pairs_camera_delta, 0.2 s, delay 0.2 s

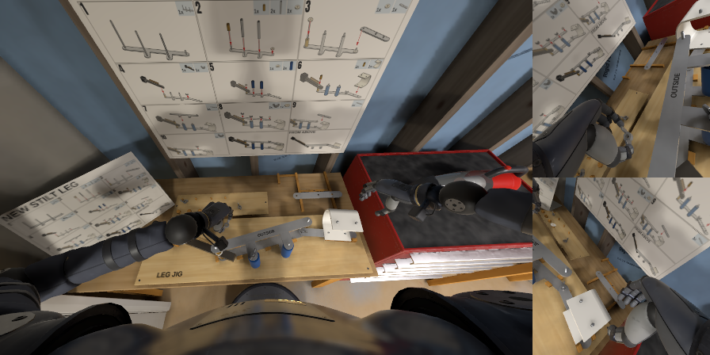R 347 90 588, -9 60 79, -46 -73 50, 48, tips 15 15 124, 21 78 126, 4 78 125, -12 79 122, -28 81 110. L -147 166 648, 1 56 83, -45 74 -50, 22, tips 15 -21 124, 15 -70 125, 7 -45 63, -10 -43 56, -22 -42 51. Base. Camera 777, 0 -59 -80

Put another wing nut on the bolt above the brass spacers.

R: position x=+0 y=+0 z=+0 grip=-1 index index_x=+0 index_y=+0 index_z=+0 middle middle_x=+0 middle_y=-1 middle_z=+0 little little_x=+0 little_y=+0 little_z=+0 | L: position x=-26 y=+45 z=-63 rotation rx=-0.7 ry=+5.2 rz=+6.4 grip=-15 thumb thumb_x=+1 thumb_y=-11 thumb_z=-2 index index_x=+1 index_y=+11 index_z=-2 middle middle_x=+0 middle_y=+0 middle_z=+0 ring ring_x=+0 ring_y=+0 ring_z=+0 little little_x=+0 little_y=+0 little_z=+0 | base forward=+0 left=+0 turn_left=+0.0
